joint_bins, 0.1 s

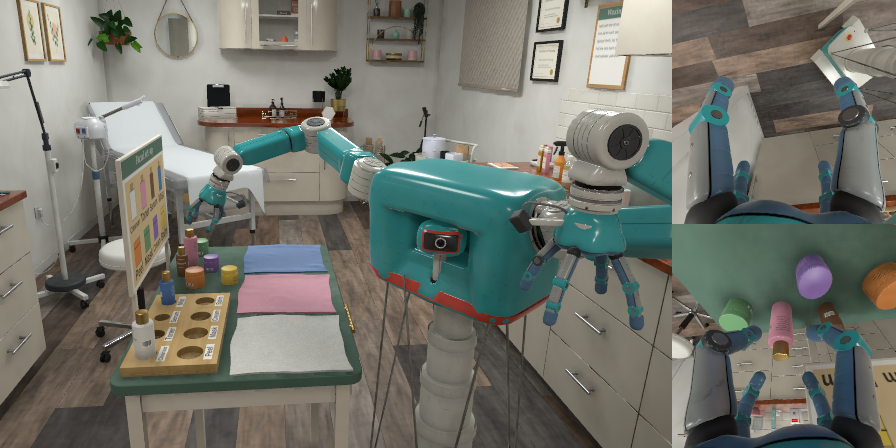R joints 92 124 -107 100 89 -56 -6, 322 -715 960, 30 -29 -91, 95 6 30, 67, tips 0 -40 123, 40 0 123, 0 41 123, -41 0 123. L joints 77 94 -41 102 -69 115 -56, 373 443 1136, 0 -1 -100, 0 -100 1, 126, tips 0 73 123, 73 0 123, 0 -73 123, -73 0 123. Torso joints 399. Base. Camera 1033 704 1426, -64 -72 -29, -75 66 2

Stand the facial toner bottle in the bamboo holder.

126 125 125 126 128 132 129 136 128 128 128 128 128 128 128 128 128 128 128 128 128 128 128 128 128 128 128 255 128 128 128 128 128 128 128 128 128 128 128 128 128 128 128 128
